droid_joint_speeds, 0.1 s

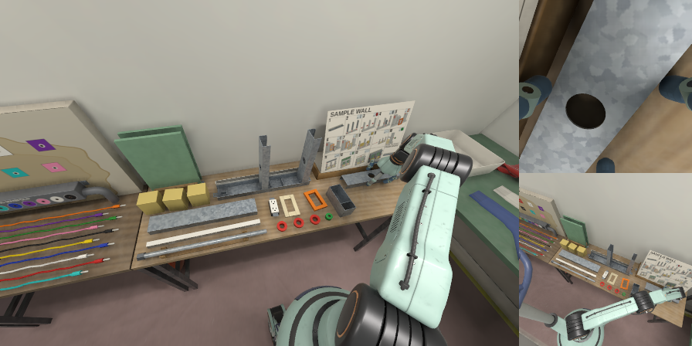R joints 48 70 48 16 56 124, 488 -491 35, 16 7 -99, -99 0 -16, 96, tips 0 -56 147, 48 28 146, -49 28 146. Torso joints 311. Base. Head -12 50. Camera 45 194 759, 63 -13 -77, -21 -98 0

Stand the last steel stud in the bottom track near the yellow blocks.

[0.01, 0.04, 0.00, 0.01, -0.04, -0.03, 0.32, 0.000, 0.000, 0.000, 0.000, 0.000, 0.000, 0.000, 0.000, 0.000, 0.000, 0.000, 0.000, 0.00, 0.00, 0.00]
